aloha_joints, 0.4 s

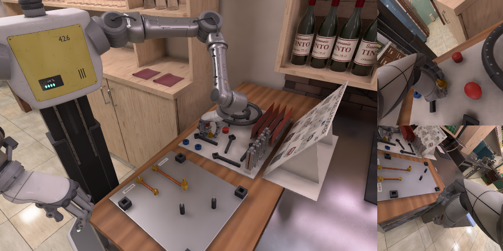R joints 47 65 -50 130 64 -61 22, 564 -175 221, 0 -1 -100, 64 77 0, 38, tips 14 24 134, 25 78 135, 6 78 135, -11 78 131. L joints 52 78 -84 105 112 -77 -130, 398 452 24, 0 0 -100, 92 39 0, 32, tips 15 -26 134, 25 -75 135, 7 -75 136, -11 -43 71. Torso joints 864. Base. Camera 990 -165 676, -63 52 -58, 66 75 -5
[0.902, 1.363, -1.473, 1.826, 1.948, -1.338, -2.268, 0.31, 0.015, -0.026, 0.134, 0.025, -0.075, 0.135, 0.007, -0.075, 0.136, -0.011, -0.043, 0.071, 0.812, 1.128, -0.866, 2.261, 1.109, -1.058, 0.390, 0.37, 0.014, 0.024, 0.134, 0.025, 0.078, 0.135, 0.006, 0.078, 0.135, -0.011, 0.078, 0.131, 0.864, 0.000, 0.000, 0.000]

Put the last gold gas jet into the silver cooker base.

[0.903, 1.364, -1.473, 1.826, 1.948, -1.338, -2.267, 0.17, 0.016, -0.033, 0.134, 0.025, -0.066, 0.135, 0.007, -0.064, 0.136, -0.011, -0.043, 0.070, 0.812, 1.128, -0.866, 2.261, 1.109, -1.058, 0.390, 0.37, 0.014, 0.023, 0.134, 0.025, 0.078, 0.136, 0.006, 0.078, 0.135, -0.011, 0.078, 0.131, 0.864, 0.000, 0.000, 0.000]
